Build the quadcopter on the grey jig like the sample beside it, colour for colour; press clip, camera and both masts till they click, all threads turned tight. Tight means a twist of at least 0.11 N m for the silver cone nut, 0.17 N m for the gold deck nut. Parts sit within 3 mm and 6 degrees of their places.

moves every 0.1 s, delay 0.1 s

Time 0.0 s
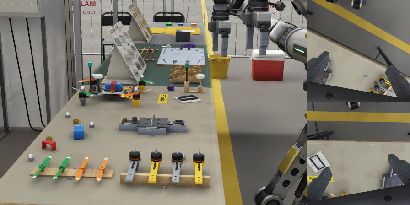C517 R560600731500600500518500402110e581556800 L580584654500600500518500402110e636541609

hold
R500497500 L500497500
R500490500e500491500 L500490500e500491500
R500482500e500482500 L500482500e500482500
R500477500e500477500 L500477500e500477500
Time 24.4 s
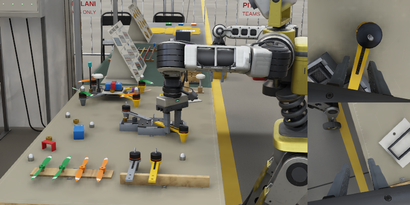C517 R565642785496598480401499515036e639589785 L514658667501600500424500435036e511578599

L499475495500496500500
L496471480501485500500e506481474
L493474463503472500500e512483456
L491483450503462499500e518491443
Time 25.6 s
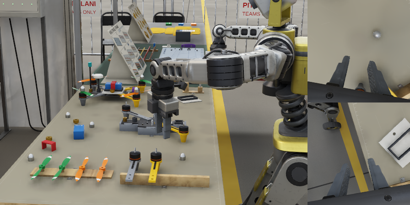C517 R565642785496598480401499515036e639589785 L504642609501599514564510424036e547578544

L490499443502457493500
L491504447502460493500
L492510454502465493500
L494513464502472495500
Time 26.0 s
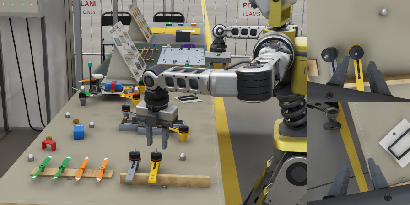C517 R565642785496598480401499515036e639589785 L500643588502598519595505468036e558581539

L495512473501480496500
L497507485500489498500
hold
hold
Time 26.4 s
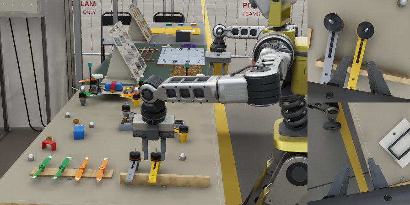C517 R565642785496598480401499515036e639589785 L499647578501598521600500494036e563583537

hold
L500507502
L500515504
L500519505
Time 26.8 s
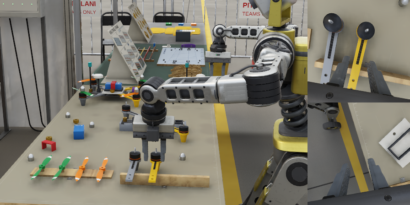C517 R565642785496598480401499515036e639589785 L499650579501598521600500493036e562583537

L500518504
L501515503
L501512502
hold
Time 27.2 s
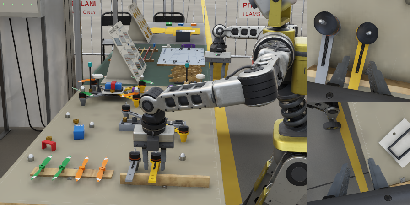C517 R565642785496598480401499515036e639589785 L499656581501598520600500493036e560583538

hold
hold
L499500500500500500464
hold
hold
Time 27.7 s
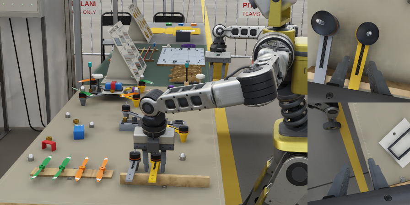C517 R565642785496598480401499515036e639589785 L499657581501598520600500493024e560583538

hold
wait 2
L501490507500501500500
L503480515500503500500
L505478531500506500500
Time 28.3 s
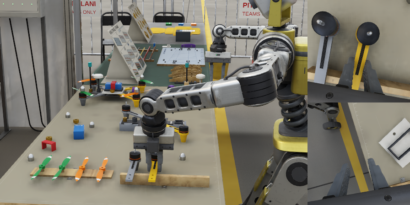C517 R565642785496598480401499515036e639589785 L499654583501598520600500492018e560583538

Re500500501 L507482547500509500500e478490509
L508485556499510500500
L508485559499511500500
L510486560500511500500
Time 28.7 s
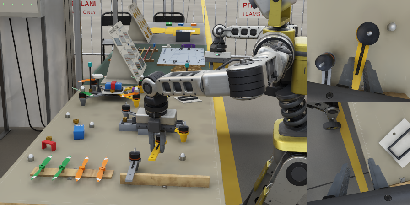C517 R565642785496598480401499515036e639589785 L501647600503598519598500481018e552579541

L509485561501511500500
L509485560500511500500e460483535
L509487560500511500500e461482540
L509491561501511500500e463486545
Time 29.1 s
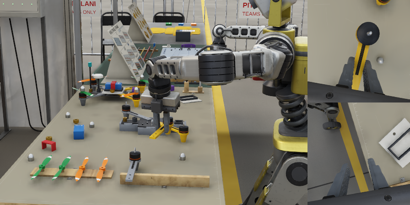C517 R565642785496598480401499515036e639589785 L506640629507598517593500463018e530571558

L509496562501511500500e465491550
L509501561500511500500e468495554
L509504561501511500500e473498557
L509506561501512500500
